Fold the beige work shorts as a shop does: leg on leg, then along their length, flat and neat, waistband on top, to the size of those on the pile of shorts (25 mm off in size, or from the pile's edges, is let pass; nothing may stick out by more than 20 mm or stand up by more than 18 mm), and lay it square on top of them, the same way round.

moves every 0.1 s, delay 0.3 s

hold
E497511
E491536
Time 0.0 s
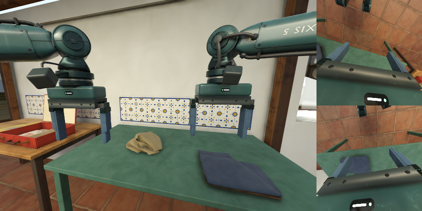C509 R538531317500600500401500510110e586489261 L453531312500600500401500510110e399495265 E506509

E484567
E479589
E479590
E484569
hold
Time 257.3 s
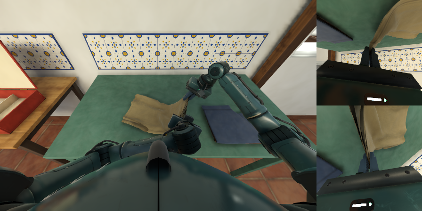C548 R537605354461591515412458521006e597582286 L529604322518566573411480540005e452601280 E500548

B502508500
B502509500
B502510500
B503510500
B503511500
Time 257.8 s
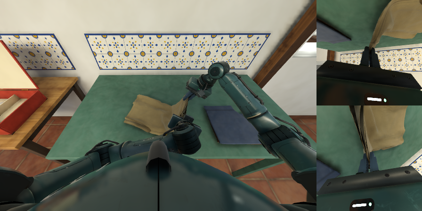C548 R537605354461591515412458521006e596582286 L529604322518566573411480540005e451601280 E500548

B503512500
B503512500
B503513500
B503514500
B503514500
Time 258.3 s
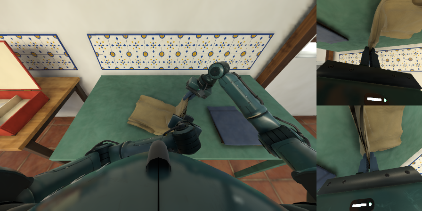C548 R537605354461591515411458521006e597582286 L529604322518566573411480540005e452601280 E500548

B504514500
B504515500
L499501499 B504516500
B504516500
B504516500
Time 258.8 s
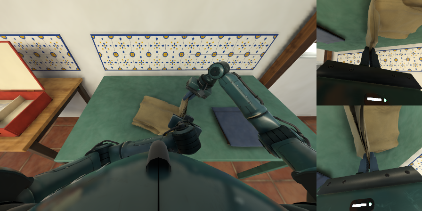C548 R537605354461591515412458521006e596582286 L529604322518566573411480540005e451601280 E500548

B504517500
B504517500
B504517500
B504517500
B504517500
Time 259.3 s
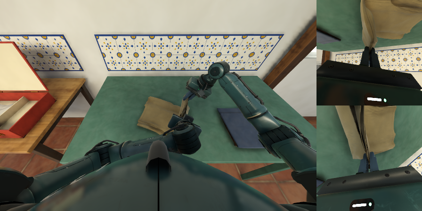C548 R537605354461591515412458521006e596582286 L529604322518566573411480540005e452601280 E500548

B504517500
B505517500
B505518500
B504518500
B504517500
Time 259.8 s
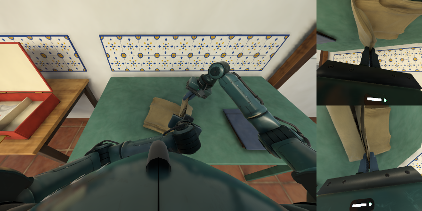C548 R537605354461591515411458521006e596582286 L529604322518566573411480540005e452601280 E500548

B504517500
B504517500
B504517500
B504516500
B504516500
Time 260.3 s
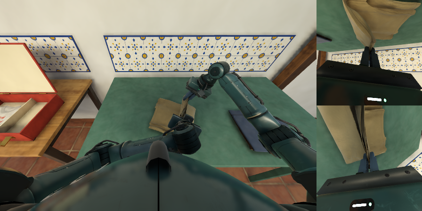C548 R537605354461591515412458521006e596582286 L529604322518566573411480540005e451601280 E500548

B504515500
B504515500
B504515500
B503514500
B503513500
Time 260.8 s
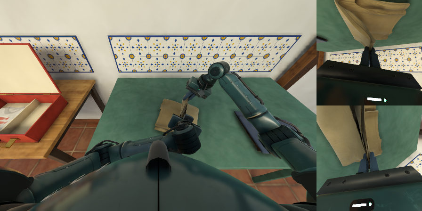C548 R537605354461591515411458521006e596582286 L529604322518566573411480540005e452601280 E500548

B503513500
B503513500
B503512500
B503511500
B503510500
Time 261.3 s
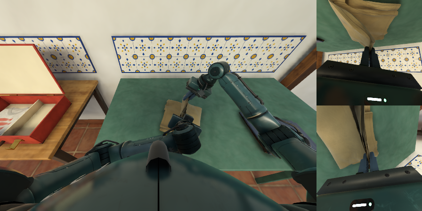C548 R537605354461591515411458521006e596582286 L529604322518566573411480540005e451601280 E500548

B502510500
B502509500
B502508500
B502507500
B502507500
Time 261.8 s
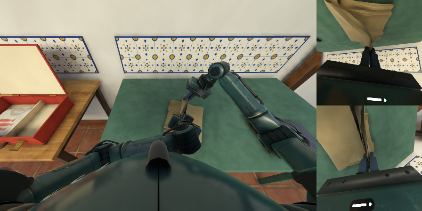C548 R537605354461591515411458521006e596582286 L529604322518566573411480540005e452601280 E500548

B501506500
B501505500
B501504500
B501503500
hold
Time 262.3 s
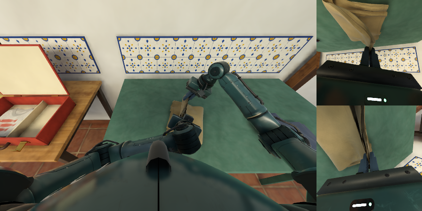C548 R537605354461591515411458521006e596582286 L529604322518566573411480540005e452601280 E500548

B500501500
hold
hold
hold
hold
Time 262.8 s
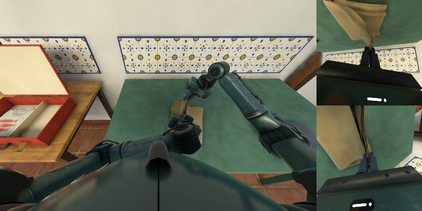C548 R537605354461591515411458521006e596582286 L529604322518566573411480540005e452601280 E500548

R500500500500500500500 L500500500500500500500
hold
hold
hold
hold
R499501500500500499500 L498501499499498499500
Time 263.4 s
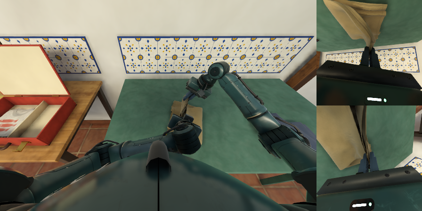C548 R537605354461591515411459521006e596582286 L530603322519566573411480540005e451601280 E500548

R498502500499500497500 L497503499499496496500
R496504500498501496500 L496506499499494493500
R495506501498501494500 L495508499498492491500
R495507500498500493500 L495508500498491490500
R494507500498500493500 L495508499498491490500
R495507500498500493500 L494507499499491490500
R495507500498500492500 L494508500499491490500
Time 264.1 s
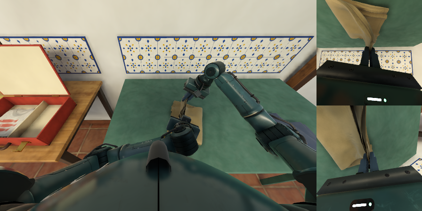C548 R535607353468594513408466522006e593581289 L528606322519565574406491532005e450604276 E500548

R495507500498500492500 L495508500499491490500
R495506500498500493500 L494508500498491489500
R494507499497500493500 L495508499498491489500
R495507499497500493500 L495508499499491490500
R495507500498500493500 L495508500499492490500
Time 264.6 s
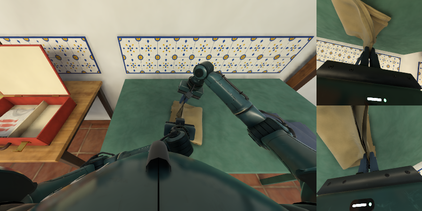C548 R533611353481598509405480523006e588580293 L525610322518563575402510516005e447608269 E500548

R496507500498500493500 L494507500499492490500
R494507500498500492500 L494507500499492489500e494504490
R494507501499500492500 L495507500499492489500
R495508501499500492500 L495508500498492489500
R495508501499500493500 L495508500498492489500
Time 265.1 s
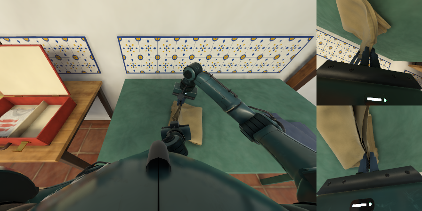C548 R530615353494600505403493523006e582579297 L522614322518561577404529500005e445611262 E500548

R495508501499500492500 L494508500498492489500
R495507501499500492500 L494508500499492489500
R495507500499500492500 L495507501499492489500
R495508501499500493500 L495508500498492489500e496502490
R495508501499500493500 L495508500498492489500e493501495
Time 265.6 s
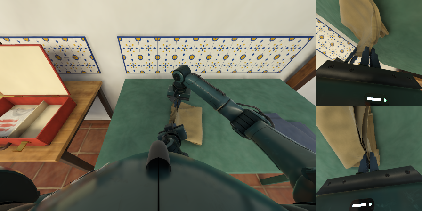C548 R527619354510599503403509523006e574577300 L519618323519559578414549484005e442613255 E500548

R495507501499500492500 L494508501499492489500e493500496
R495507500499499492500 L495508501498492489500e492500497
R495508501499499492500 L495508500498492489500e494500496
R496509501499500492500 L495508500498492490500e493500498
R495508501499500493500 L495508500498492490500e494501497
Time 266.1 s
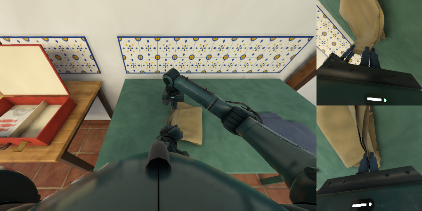C548 R525623354523597501405522523006e566576302 L517622323519558579427563472005e439614252 E500548

R495508501499500493500 L495508501497492489500e494500498
R496509501499500492500 L495509500497492489500e495501495
R496509501499499492500 L495509500497492489500e496501492
R496509500499499492500 L495509500498492489500e495501494
R496508501499500493500 L495509501498493489500e494500496
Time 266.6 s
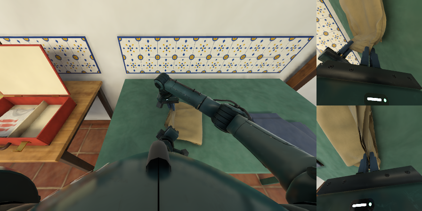C548 R522627355536593500409535522006e557575304 L514626323519557580446574460005e436614250 E500548

R496508501499500493500 L496509500497493489500e494500498
R495508501499499492500 L496509500497492489500e495500497
R496508500499499492500 L496508501497492490500e495499499
R497506500499500494500 L496507501498494492500e495499499
R498504500500500497500 L497504500499497495500
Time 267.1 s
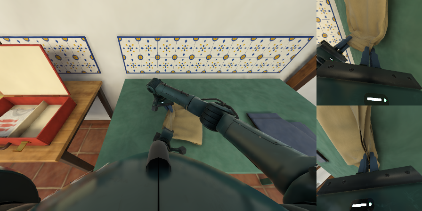C548 R520632355550587498415549520006e545573304 L512632324519557580470581449005e434614248 E500548

hold
R500501500500500499500 L500500500500499499500
hold
hold
hold
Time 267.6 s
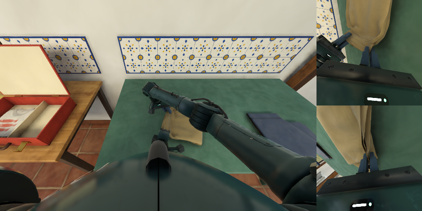C548 R519634356555584498418554520006e538572303 L510634324519557580480582446005e432614247 E500548

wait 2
R501500500 L501500500
R503500500 L503500500 B500502500
R505500500 L505500500 B500505500
R505500500 L505500500 B500506500
R503500500 L503500500 B500504500
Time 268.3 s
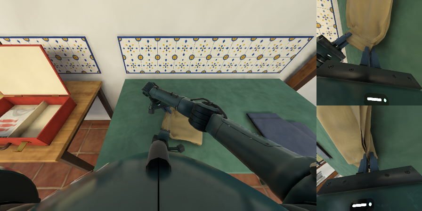C548 R520634356555583498419554520006e539572303 L511634324519557580480582446005e433614247 E500548

hold
R501500500
hold
hold
hold
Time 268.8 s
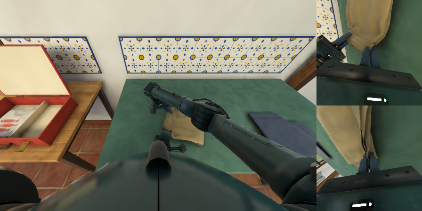C548 R521634356555583497419554520006e540572303 L512634324519557580480582446005e434614247 E500548

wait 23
R500501500 Le498499503
R499501501501499499500 L499501500500499499500
R497502501 L498503500e495499503
R497503501501499498500 L497505499501499498500
R497504501502499498500 L497504499501499498500
R496504501502498498500 L497504499501499498500
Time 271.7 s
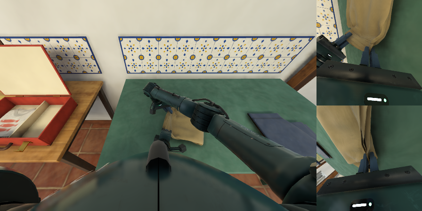C548 R520635356556583499419555520006e539572303 L512635324519557580481582446005e433614248 E500548

R496504501 L497504500501499498500
R497503501501498498500 L497504500500499498500
R498502501 L498503499500500498500
R498502501501499499500 L499502499
hold
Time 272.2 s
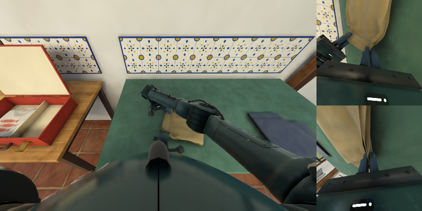C548 R519636356558581502420557519006e535572302 L510637324519555581485584447005e432614247 E500548

hold
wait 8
B500501500
B501504500
B503507500
B504510500
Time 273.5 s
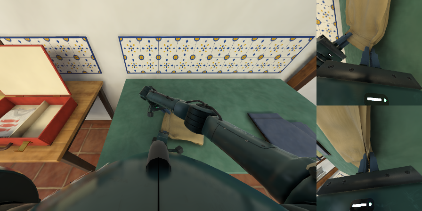C548 R518637357559581503420557519006e534572301 L510637324520555581485584447005e431614247 E500548

R500500500 B504511500
B503509499
B502506499
hold
hold
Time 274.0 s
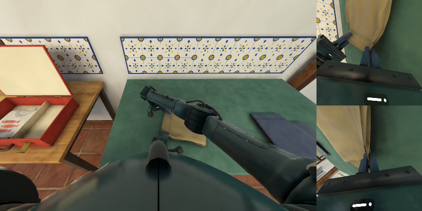C548 R518637357559581503420558519006e534572301 L510637324520555581486584447005e430614247 E500548

hold
hold
hold
hold
hold
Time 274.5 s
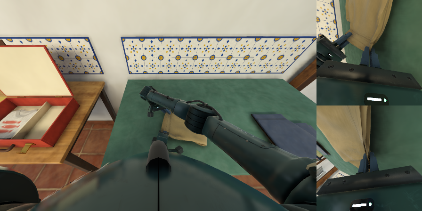C548 R518637357559581504420558519006e534572301 L510637324520555581485584447005e431614247 E500548

hold
R500500500500500500513 L500500500500500500514
hold
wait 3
R499499500 L500499498
R498497500 L499499496
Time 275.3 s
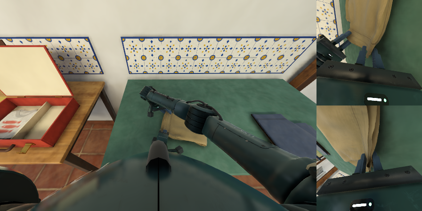C548 R518637357559581504420558519019e535572301 L510637324520555581485584447019e431614247 E500548

R497496501 L498499495
R496496501 L498498494500500500503
R496495501 L498497493e495499501
R496495501500500500503 L499497493e493498504
R496495501 L498498494e493498505
R496495501 L498499493e494498504
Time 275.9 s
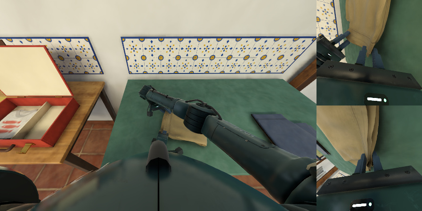C548 R517635357559581503420558519019e533571301 L509636321520555581486584447022e429614245 E500548

R495495501 L498498493e494498505
R495495501 L498497493e495498504
R496495501 L498498493
R497495501 L499498493
R496495501 L499498493e496499501
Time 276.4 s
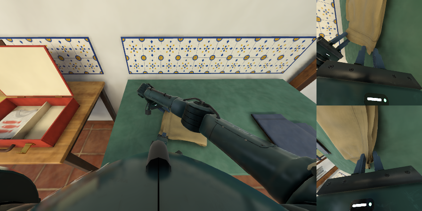C548 R515633357559581503420557519022e530569301 L508635318520555581486584447022e426613248 E500548

R496496500500500500503 L499498494500500500503e495498506
R497497500 L499499496e495498507
R499498501 L499499497e497498506
hold
hold
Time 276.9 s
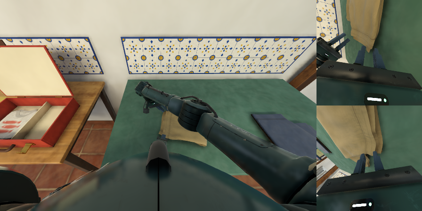C548 R513630358559581503420558519025e528567301 L508634314520555581486584447025e424612249 E500548

hold
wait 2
R500499500498497501500 L500499500499501501500
R500496501497494503503 L500497500498502503503
R500493503494490505500 L499493500497504506500
R500491504492487507500 L499491499496505508500
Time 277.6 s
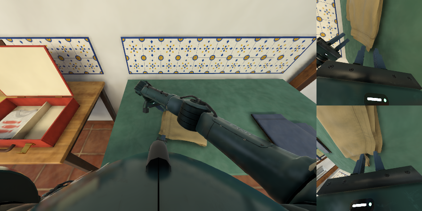C548 R512630358559581504420557519025e528567301 L507634314520555581485584447025e424612250 E500548

R499490505492486508500 L498490499495505508500
R500490504492486507503 L498490499495505508503
R500490504492486507500 L498490499495506508500
R500490504492486507500 L498490499495506508500
R500491504492486507500 L499491499496505509500
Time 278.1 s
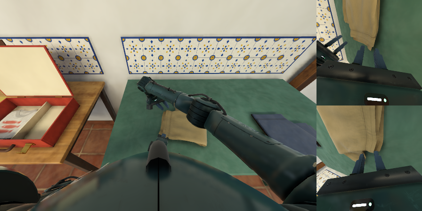C548 R512626360549587504413549495031e539568305 L507630313519563576471577443031e424611254 E500548

R500492503492485507504 L499491499496505508504e505497515
R500493503493485506500 L499493500496506508500
R499495503494484505500 L498495501496507507500
R499497503495483504500 L498496502497507507500
R499498503495483504505 L498497502497507507505
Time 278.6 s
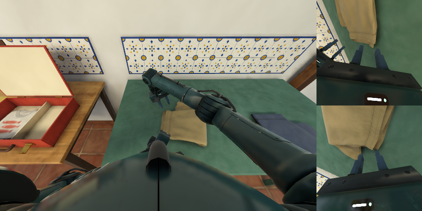C548 R512621362536593502414534462035e545566307 L506625312517572568452566442035e426609261 E500548

R499499503496483504500 L499497503497508506500
R499499503496483504500 L499497503497508506500
R499499502496483503500 L498498503497508506500
R499498502496483503504 L498498502497507506505
R500498502496483503500 L498498502497507506500
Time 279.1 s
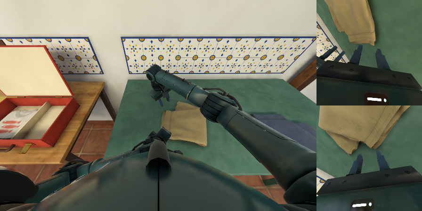C548 R512620363528596503426524437040e549566308 L505623313517577562438557446040e426607267 E500548

R499498503496483504503 L499498502497508506500
R499499503496483504500 L498497503497508507500
R499499502497483504500e507496502 L498497503497507507504e500493514
R499499502496482504500 L499497502497507506500
R499498502496482504505 L498498502497508506503
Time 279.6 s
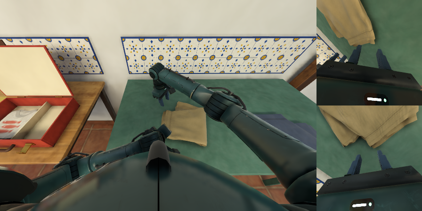C548 R511619364520598503451513414047e552565308 L504622315516582555424545454045e426605272 E500548

R499499502496483503500 L498498503497508506500
R499499502496483503500 L498498503497508507500
R499499502496483504500 L498498502497508507500
R500498502497483504504 L498497502497508506504
R500499502498483503500 L498498502497507506500
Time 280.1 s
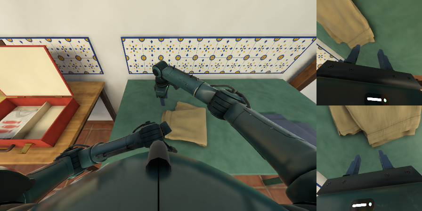C548 R511619365514599501478504403052e554563309 L504620316514586549414535462052e427601278 E500548

R499500501499482502500 L497499503498507506500
R499501501500482502500 L497500504498507505500
R498501501501482503503 L496500504498507505503
R498501501501482503500 L497500504498507505500
R498501501501482502500 L497501504498508506500
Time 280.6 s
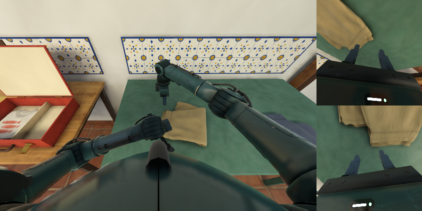C548 R510618366508600500510499400056e555563309 L502620317510590543406523474056e427598282 E500548

R499501502501482502500 L496501504497508506500
R499501502501482502504 L496501504497507505504
R498501501501482502500 L497500503498507505500
R497501501502482503500 L497500503498507505500
R498501501502483503500 L496501504498507505500
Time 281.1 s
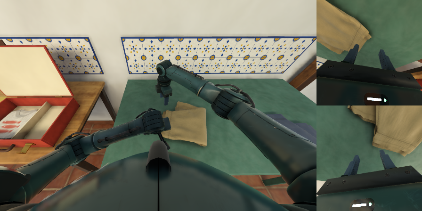C548 R510619367503600503542501409063e558563309 L500620319506592538402512486062e427595286 E500548

R499501501501483502503 L496501504498507505503
R498501501501482502500 L496501504498508506500
R498501501501482502500 L496501504498508506500
R498501501501482503500e506497500 L497500504498507506500
R498501501502482503503 L497500503498507505503e500492508
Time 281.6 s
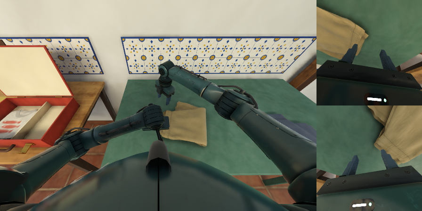C548 R509620367497600505569505428066e560564309 L499620321502594534400503499066e427592289 E500548

R499501501502482502500 L497500504498507505500
R499501500501482502500 L496501504498507505500
R498501500501482502500 L496501504497508505500
R498501501501483502500 L496500504498507505500
R499501501501487502500 L497500503499505504500
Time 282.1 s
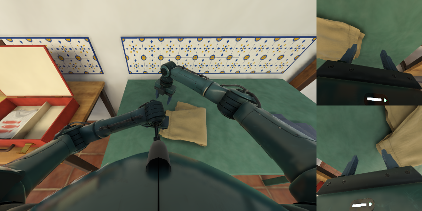C548 R508620368491599505589510455069e563563309 L497620323497595531401493513069e427588293 E500548

R499500500501492502503 L499500501499503503503
hold
R500500500500499500500 L500500500
hold
hold
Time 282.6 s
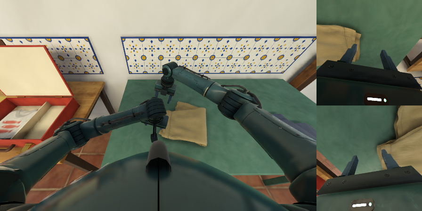C548 R507620368486599503596514477072e563564309 L495620324493596528404486523072e427586294 E500548

hold
L500500500500501500500
hold
L500500500500500500500
hold
hold
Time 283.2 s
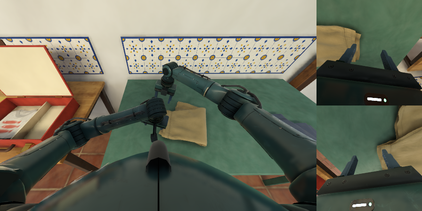C548 R507620368487599503596514477072e563564309 L495620324493596528404486523072e427586294 E500548

B500498500
B499495500
B499490500
B498485500
B497480500
B497477500
B497474500
